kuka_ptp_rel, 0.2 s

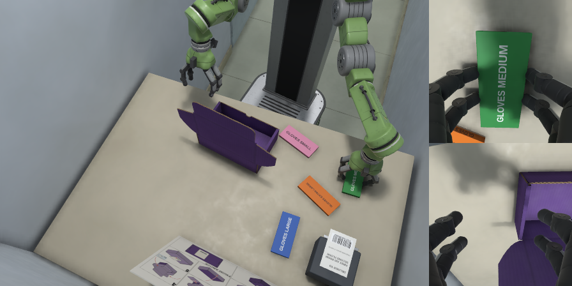R joints -10 -20 86 59 55 -142 -26, 519 -118 174, 24 4 -97, -4 100 3, 90, tips 18 -53 147, 18 53 147, -18 52 147, -18 -53 147. L joints 34 6 50 46 46 -128 -65, 487 466 19, 0 0 -100, -22 98 0, 53, tips 19 36 146, 18 -33 146, -18 -33 146, -18 35 146. Torso joints 684. Base. Camera 1049 354 1080, -35 -30 -88, -54 84 -7

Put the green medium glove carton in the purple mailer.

R: PTP_REL {A1 0.03, A2 -0.16, A3 0.09, A4 0.11, A5 0.04, A6 -0.03, A7 0.01}
R: GRIP(90.3)
L: PTP_REL {A1 -1.94, A2 -2.47, A3 5.44, A4 0.26, A5 3.95, A6 -5.89, A7 1.22}
L: GRIP(37.6)
